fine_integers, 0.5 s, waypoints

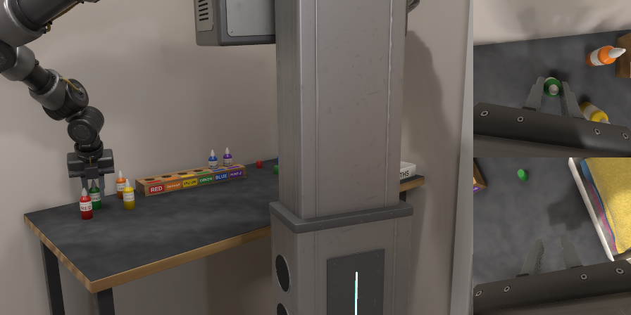R 454 -222 128, 21 1 -98, 7 -100 0, 30. L 484 394 44, 38 -1 -93, -1 -100 0, 27. Base. Camera -845 392 425, 93 -27 -23, -29 -96 -4
45430,-22153,12821,-31167,-1105,-3269,3014,48356,39445,4418,30768,-217,6041,2675,0,0,0

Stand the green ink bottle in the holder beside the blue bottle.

45444,-22139,12820,-31169,-1106,-3267,3014,48797,38543,12991,30778,-215,6060,2327,-8,0,5
